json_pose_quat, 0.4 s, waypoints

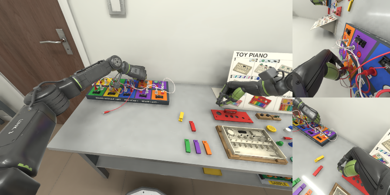R 468 -273 134, -9 36 -93, 97 23 0, 0, tips 14 41 123, 18 52 126, 6 44 68, -10 41 60, -22 41 55. L 695 93 77, 64 -9 -76, 9 100 -4, 1, tips 16 -35 125, 16 -56 126, 6 -45 64, -10 -43 57, -21 -41 52. Base. Head 6 42. Camera 105 7 465, 74 7 -67, 10 -100 0
{"right": {"position": [0.468, -0.273, 0.134], "rotation": [0.148, -0.611, -0.770, -0.115], "gripper": 0.000, "thumb": [0.014, 0.041, 0.123], "index": [0.018, 0.052, 0.126], "middle": [0.006, 0.044, 0.068], "ring": [-0.010, 0.041, 0.060], "little": [-0.022, 0.041, 0.055]}, "left": {"position": [0.695, 0.093, 0.077], "rotation": [0.342, 0.035, 0.938, -0.035], "gripper": 0.001, "thumb": [0.016, -0.035, 0.125], "index": [0.016, -0.056, 0.126], "middle": [0.006, -0.045, 0.064], "ring": [-0.010, -0.043, 0.057], "little": [-0.021, -0.041, 0.052]}, "base": [0.000, 0.000, 0.000], "head": [0.100, 0.733]}

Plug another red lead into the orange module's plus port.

{"right": {"rotation": [0.147, -0.613, -0.767, -0.115], "thumb": [0.015, 0.044, 0.122], "index": [0.018, 0.049, 0.125], "middle": [0.006, 0.044, 0.067], "little": [-0.021, 0.041, 0.055]}, "left": {"position": [0.695, 0.093, 0.071], "rotation": [0.376, 0.033, 0.925, -0.043], "gripper": 0.000, "thumb": [0.016, -0.042, 0.123], "index": [0.017, -0.048, 0.123], "middle": [0.006, -0.045, 0.063], "little": [-0.022, -0.042, 0.051]}, "base": [0.000, 0.000, 0.001]}
